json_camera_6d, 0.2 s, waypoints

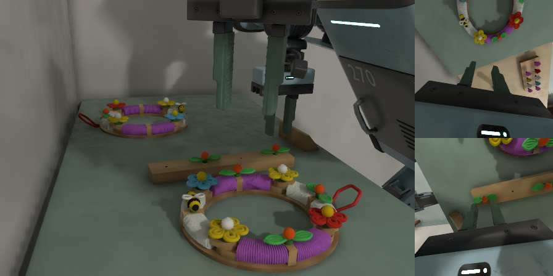R 143 -19 745, -2 94 33, -95 9 -31, 29. L 39 -39 368, -3 94 34, 93 15 -34, 36. Base. Camera 305, 2 -94 -33
{"right": {"position": [0.143, -0.019, 0.745], "rotation": [0.323, 0.321, -0.890, -0.946, 0.086, -0.313], "gripper": 0.029}, "left": {"position": [0.039, -0.039, 0.368], "rotation": [0.372, -0.302, 0.878, 0.928, 0.147, -0.343], "gripper": 0.036}, "base": [0.000, 0.000, 0.000]}

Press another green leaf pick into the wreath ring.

{"right": {"position": [0.143, -0.019, 0.745], "rotation": [0.325, 0.319, -0.890, -0.946, 0.086, -0.314], "gripper": 0.029}, "left": {"position": [0.039, -0.039, 0.368], "rotation": [0.372, -0.304, 0.877, 0.928, 0.147, -0.343], "gripper": 0.036}, "base": [0.000, 0.000, 0.000]}
